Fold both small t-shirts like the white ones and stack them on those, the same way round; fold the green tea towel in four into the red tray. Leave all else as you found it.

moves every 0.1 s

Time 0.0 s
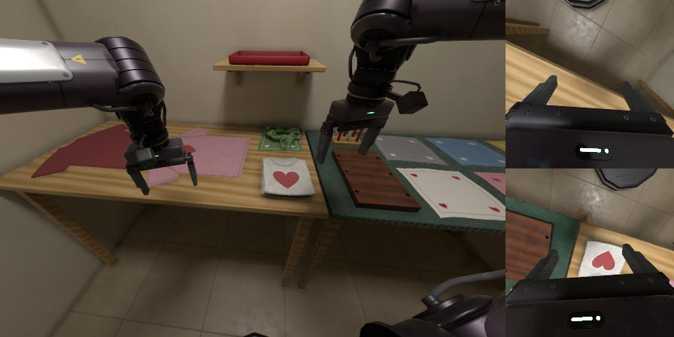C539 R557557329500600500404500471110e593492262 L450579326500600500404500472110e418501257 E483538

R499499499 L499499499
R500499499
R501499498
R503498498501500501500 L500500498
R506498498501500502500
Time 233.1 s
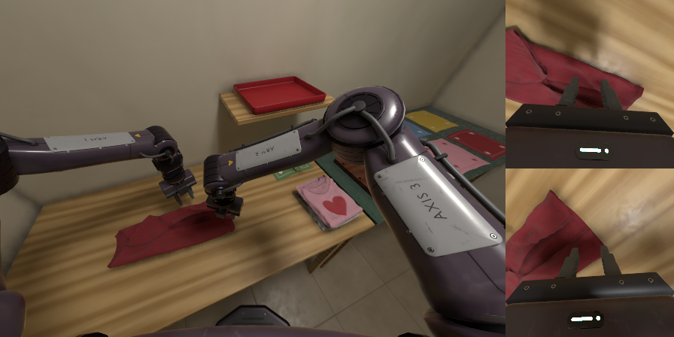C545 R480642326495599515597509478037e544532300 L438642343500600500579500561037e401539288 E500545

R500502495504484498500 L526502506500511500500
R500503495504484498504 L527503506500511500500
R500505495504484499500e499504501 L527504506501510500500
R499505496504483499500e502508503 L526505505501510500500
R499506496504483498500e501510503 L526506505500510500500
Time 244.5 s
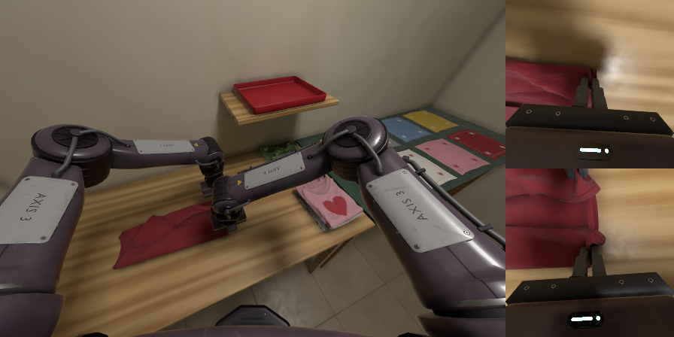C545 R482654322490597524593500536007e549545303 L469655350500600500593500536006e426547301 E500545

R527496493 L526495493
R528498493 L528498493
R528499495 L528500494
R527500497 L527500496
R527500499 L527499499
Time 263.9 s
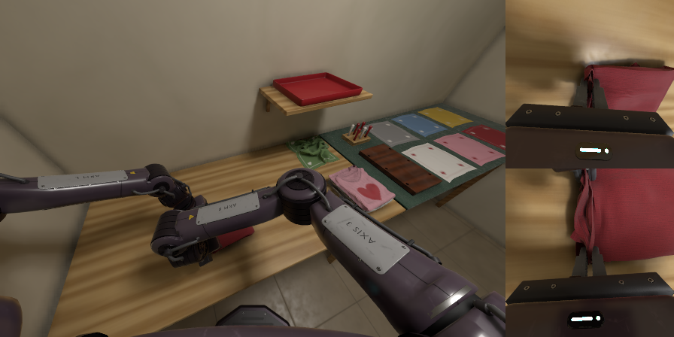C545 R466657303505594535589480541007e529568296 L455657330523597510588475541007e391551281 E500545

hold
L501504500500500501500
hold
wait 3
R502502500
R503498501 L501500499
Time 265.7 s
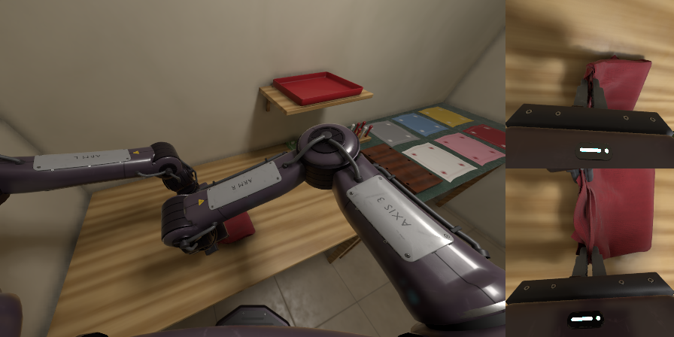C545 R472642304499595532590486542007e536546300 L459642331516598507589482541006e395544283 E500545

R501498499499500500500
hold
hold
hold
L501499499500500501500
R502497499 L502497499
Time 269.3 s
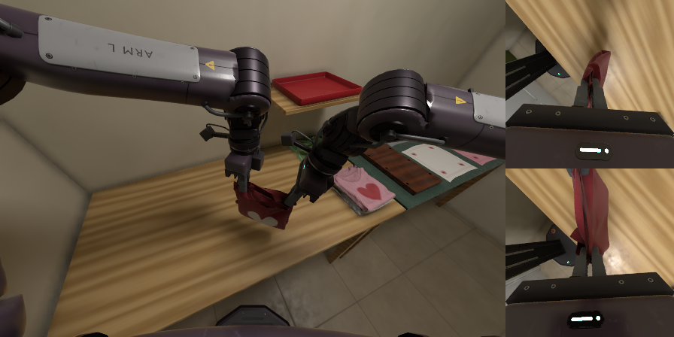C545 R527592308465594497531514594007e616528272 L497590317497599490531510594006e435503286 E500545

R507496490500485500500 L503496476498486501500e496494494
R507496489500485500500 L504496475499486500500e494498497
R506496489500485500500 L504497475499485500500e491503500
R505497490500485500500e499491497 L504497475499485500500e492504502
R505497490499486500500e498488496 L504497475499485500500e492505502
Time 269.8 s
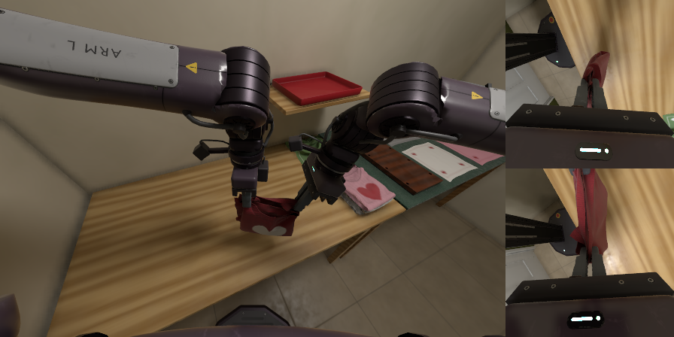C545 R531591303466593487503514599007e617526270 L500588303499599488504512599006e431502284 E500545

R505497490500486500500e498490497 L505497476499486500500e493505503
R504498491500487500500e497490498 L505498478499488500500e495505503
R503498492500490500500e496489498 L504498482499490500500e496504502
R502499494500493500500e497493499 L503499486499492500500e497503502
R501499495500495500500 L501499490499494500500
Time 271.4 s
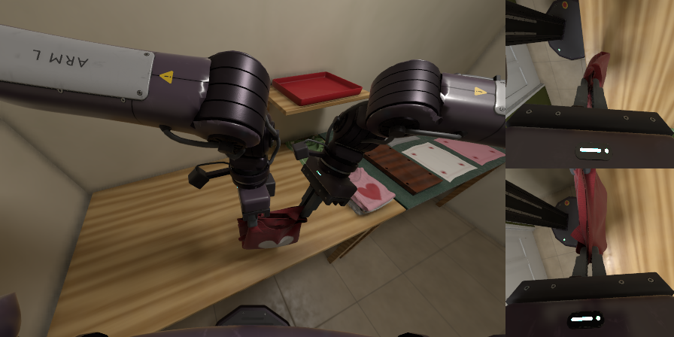C545 R533590299470593479480515597007e616521268 L503588292502599486480514597006e428504286 E500545

hold
hold
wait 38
B501496501
B502491502
B504484503
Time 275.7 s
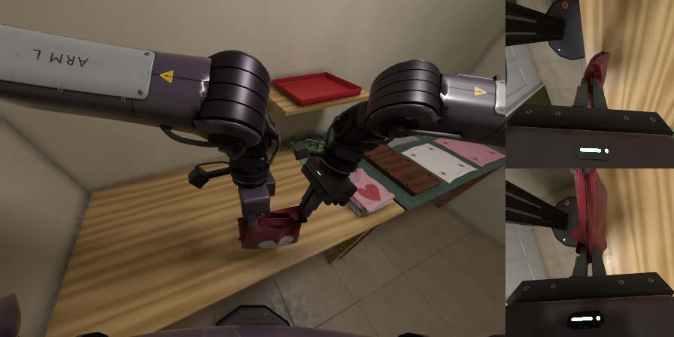C545 R534590299470593480480515597007e616521268 L503588292503599486480514597006e428504286 E500545

B505478504
B507472505
B508466505
B509461506
B510457508
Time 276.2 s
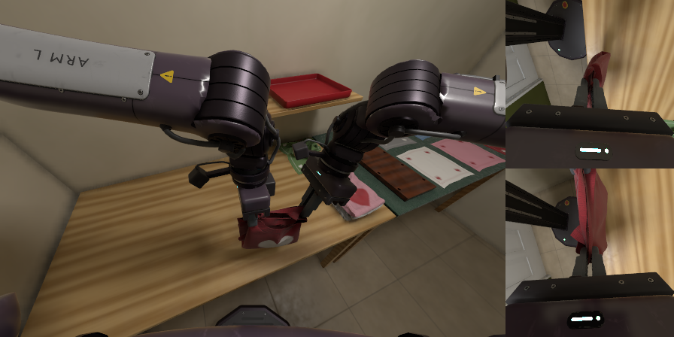C545 R534590299470593479480515597007e614521267 L503588292502599486480514597006e426504285 E500545

B512453509
B513448509
B513445509
B514443510
B514441510
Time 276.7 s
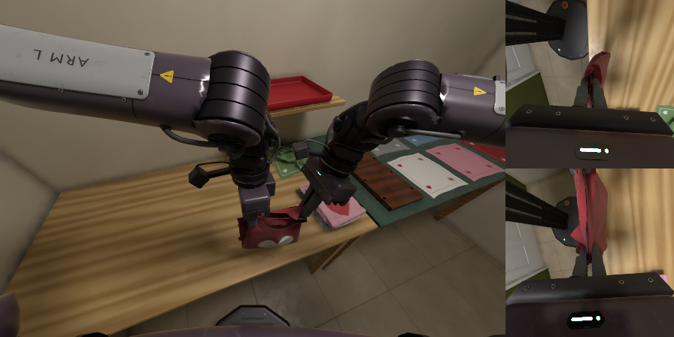C545 R533590299470593479480515597007e612521267 L503588292502599486480514597006e425504285 E500545

B515438511
B515438511
B515438511
B515438510
B515438511
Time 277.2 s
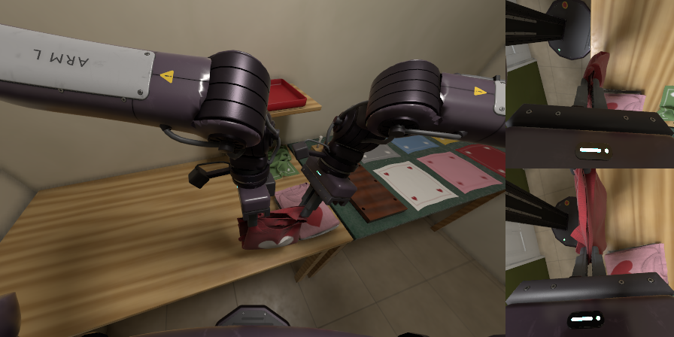C545 R533590299470593479480515597007e612521267 L503588292502599486480514597006e425504285 E500545

B514441511
B514443510
B514445509
B513449509
B511453508
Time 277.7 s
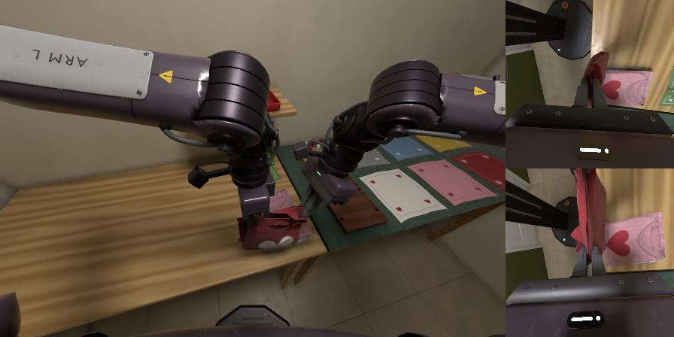C545 R533590299470593479480515597007e612521267 L502588292502599486480514597006e424504285 E500545

B510456508
B509461507
B508467506
B507473505
B505478504
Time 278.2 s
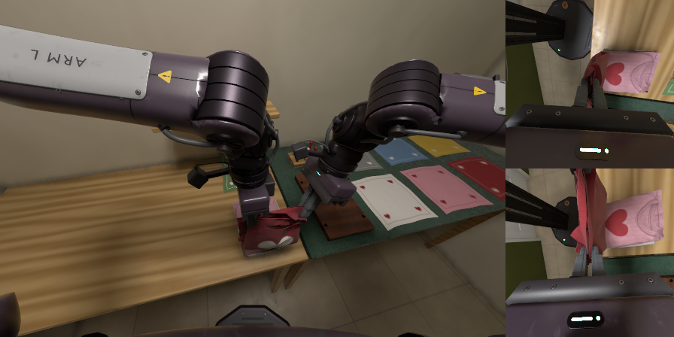C545 R533590299470593479480515597007e613521268 L502588292502599486480514597006e425504285 E500545

B503484503
B502490501
hold
hold
hold
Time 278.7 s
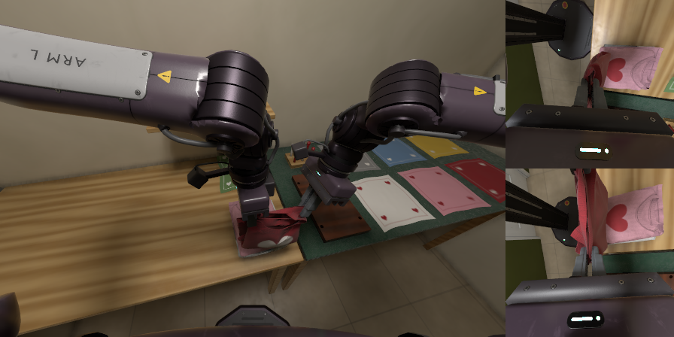C545 R533590299470593479480515597007e615521268 L502588292502599486480514597006e427504285 E500545

hold
hold
hold
hold
hold
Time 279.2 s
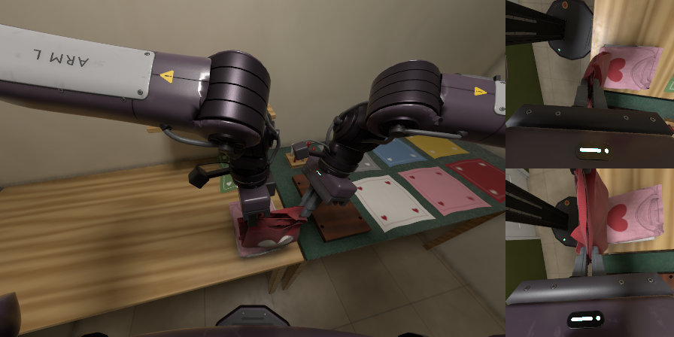C545 R533590299470593479480515597007e615521268 L503588292502599486480514597006e428504286 E500545

hold
hold
hold
hold
hold
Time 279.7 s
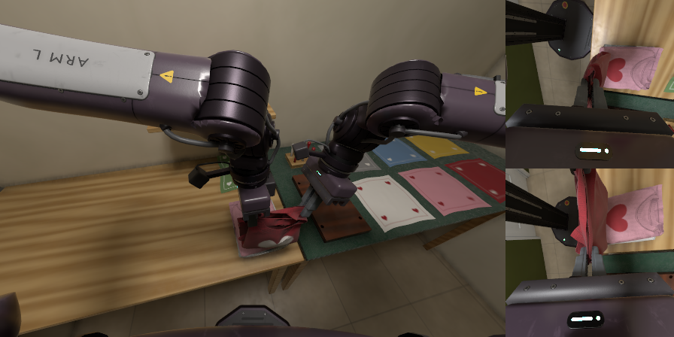C545 R533590299470593479480515597007e616521268 L503588292502599486480514597006e428504286 E500545

hold
hold
hold
hold
hold
hold
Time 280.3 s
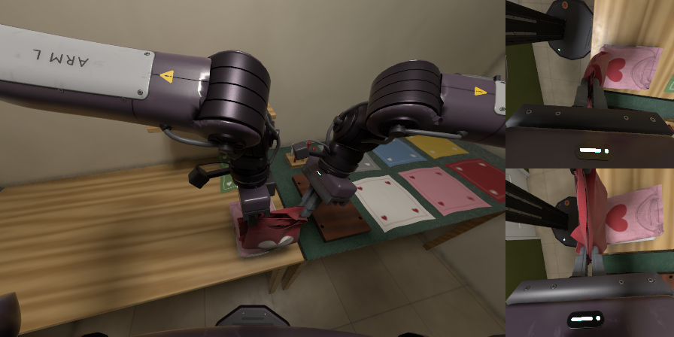C545 R533590299470593479480515597007e616521268 L503588292502599486480514597006e428504286 E500545

hold
hold
hold
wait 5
R495500497501500499500 L497503498
R491502496501499498500 L495507497
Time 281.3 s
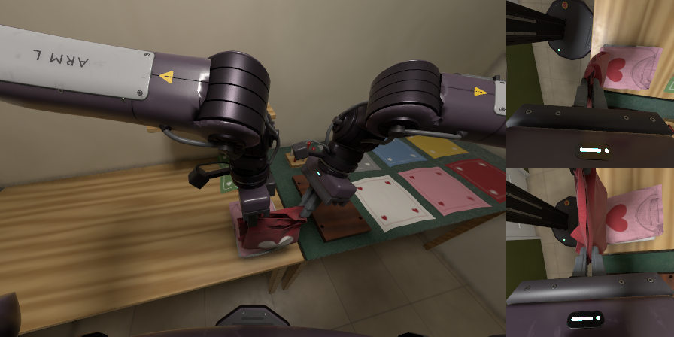C545 R533590298470593480480514597007e615521268 L502588292502599486480514597006e427505286 E500545

R490506496501499497500 L493512497500499499500
R490509497502499497500 L492516497
R492514497 L493518497501499500500
R495518497500499500500 L496518497500499500500
R498517499499499500500 L498516498499499500500
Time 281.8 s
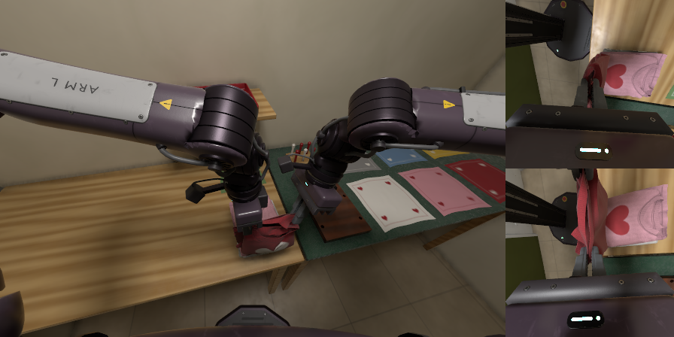C545 R529596297474595481479514597007e612521273 L500597291503599486479514597006e425509288 E500545

R499513501498499499500 L499513500498499500500
R499509502498499499500 L499509500498499499500
R498506501 L498506501499499499500
R498502500499500500500 L498503500
hold
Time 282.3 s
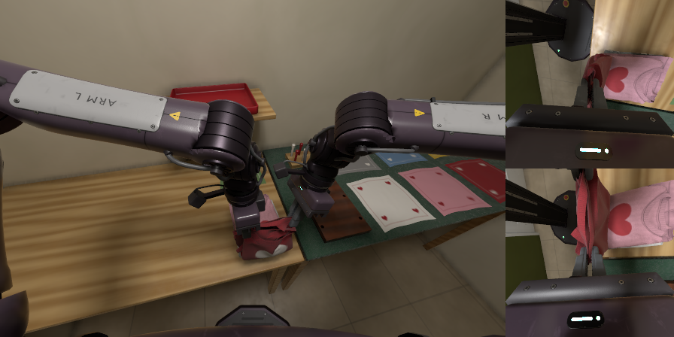C545 R528601298475594478478517596007e610523276 L499602291504599484478517596006e425513290 E500545

hold
hold
hold
hold
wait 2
R498501504 L498500504499500500500
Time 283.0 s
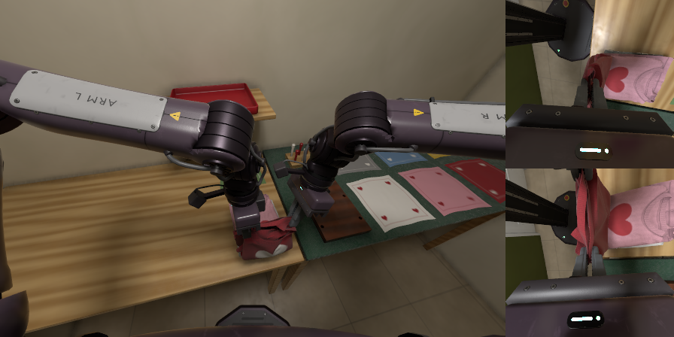C545 R528601299475594477478517596007e610523276 L499602292504599484478517596006e425513290 E500545

R497502510 L497502510
R495504517499499500500 L495505517e502500501
R494506521 L494506522499500500500e502500501
R493507522499500500500 L494507523
R493508522 L494508522499500499500
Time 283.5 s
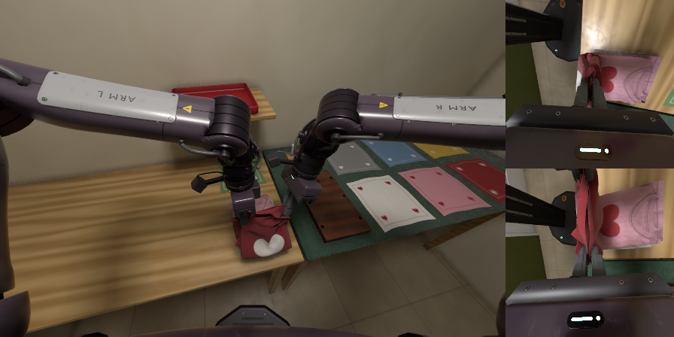C545 R526605309475594475478519596007e604523282 L497605303504598481478519596006e426513291 E500545

R493509521499500499500 L494509521
R494510520 L494510520499499500500
R494511520e482501513 L493512520
R494512520500500500500e482501512 L494513519499500500500
R495514518499500500500 L495514518
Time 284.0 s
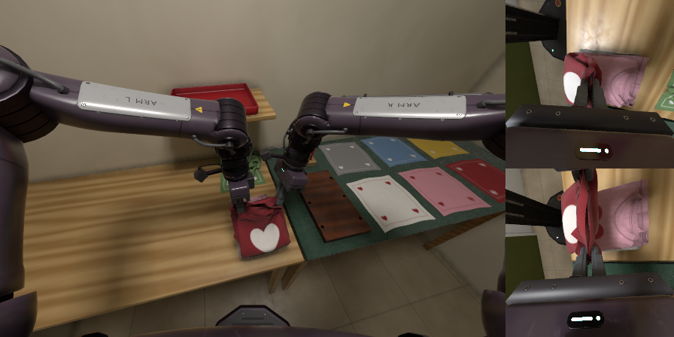C545 R523611320476594474478521595007e594524289 L494611313504598479478521595006e428517294 E500545

R495516518 L495516518
R495517517499500500500 L495517517499500499500
R495517516 L495517517
R495517516 L495517516
R495517516500500500500 L495517515499499500500
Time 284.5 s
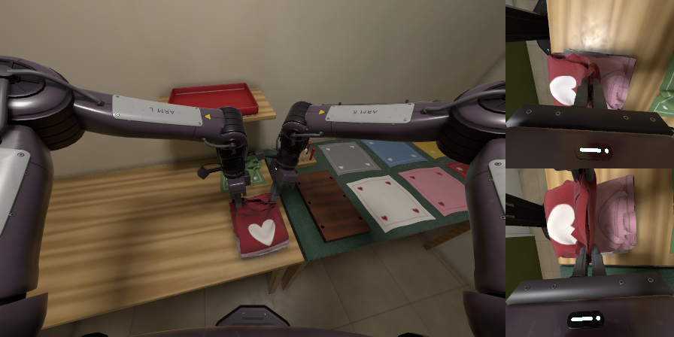C545 R520621331476593472478523595007e585528295 L491622324505597477478523595006e431522297 E500545

R496518515499500500500 L495518515e513510507
R496519515 L496519515500500500500
R496519514 L496520514
R496520512 L496520512
R497518509 L497518510
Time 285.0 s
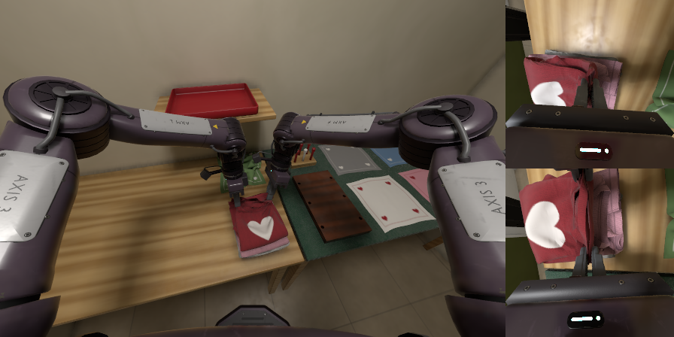C545 R518633339476593471478524595007e576535300 L489633332505597476478524595006e436529300 E500545

R498515507 L498516507
R499512504 L499512504
R499508502 L499508501
R500504500 L499504500
hold
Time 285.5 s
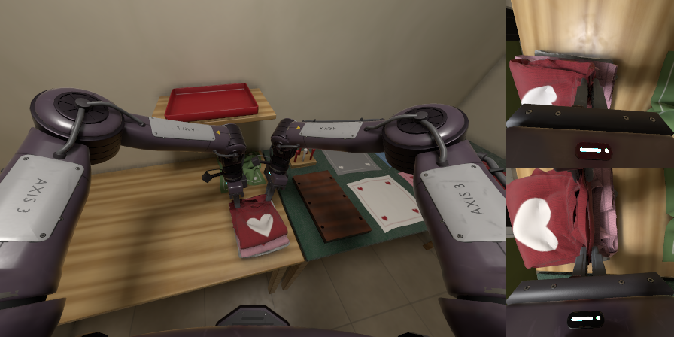C545 R518638341476593471478524595007e572539302 L489638334505597477478524595006e438533302 E500545

hold
hold
hold
L500499499
hold
L501499499
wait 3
R501500499503500500500 L499500499503500501500
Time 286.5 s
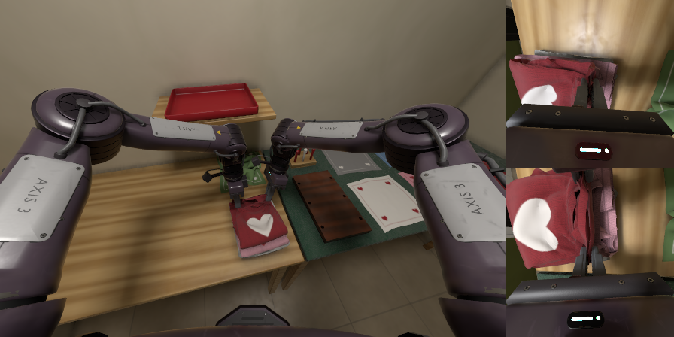C545 R518638341476593471478524595007e572539302 L489638335505597477478524595006e438533302 E500545

R501501499506500501515 L499501499505500501516
R500500498507500502500 L500500499506500501500
R500499499507500502531 L500499499507500502532
R499499502507500501500 L499499502507500502500
R499500504506500501533 L499499505507500501530
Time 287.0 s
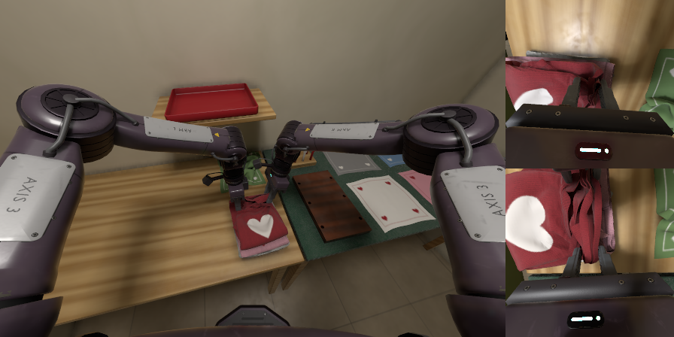C545 R518638342474595483478512597036e580538300 L489638335503599488478512597038e436531301 E500545

R498500506506500502500 L498499506507500501500
R497499507507500502510 L497499507507500502508
R497499507506500501500 L497499507506500502500
R498499507504500501500 L498499507504500501500
R499500505503500501500 L498500506502500500500
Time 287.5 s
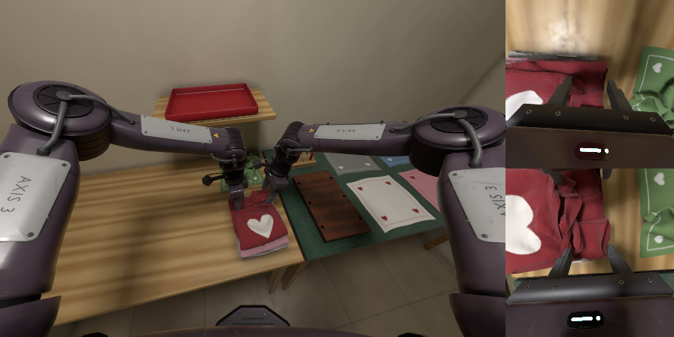C545 R517638346472596493478501598060e582538299 L488638340500600499478501597060e435530301 E500545

R499500503 L499500503
R499499501
L499499499
hold
hold
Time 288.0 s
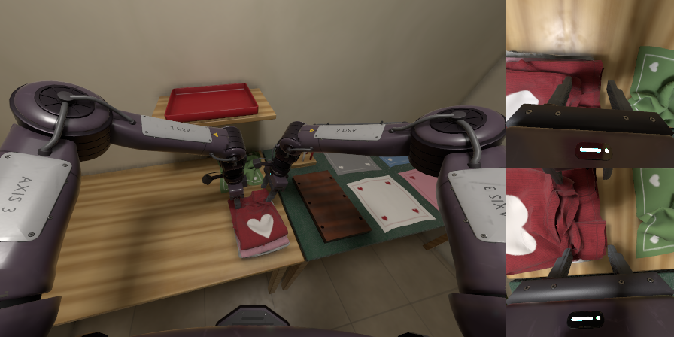C545 R516638347471596494478500598060e582539299 L487638341500600500478500598060e435530301 E500545

R500495498 L500495498
R500489496500500500490 L501489497501500500488
R501485492502500500490 L503485493502500501500
R502484488504499501468 L503484488504500501469
R504488484505500501500 L504489483505500501500
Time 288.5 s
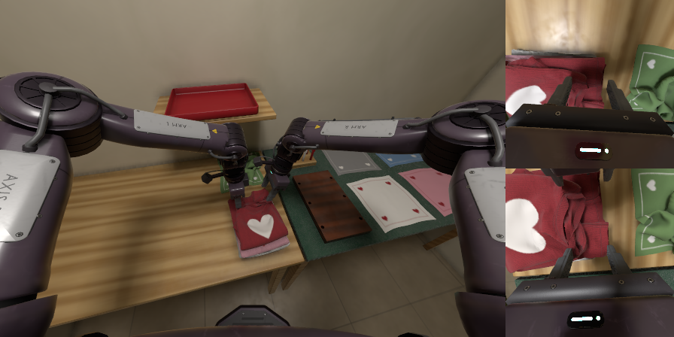C545 R517632345471596497477496597051e587535297 L488633338499600503478497597054e434527299 E500545

R505495481505500501462 L505494481505500501460
R505499479505500501500 L505498480505500501473
R505500478504500501488 L505500479505500501484
R505501478504500501500 L505501478504500501500
R505502478504500501500 L505503478504500501500
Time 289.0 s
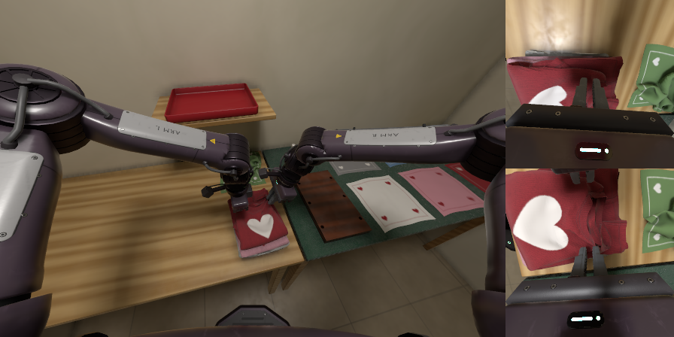C545 R520632334469595505478487597010e598534291 L491632327497599512478487597009e432525298 E500545

R505505480504500501500 L505506480504500501500
R504509484503500501500 L504509483503500501500e509502502
R503515488 L503514487
R502519491501500500503 L501518492501500500503
R500519495500500500503 L500519495500500500503
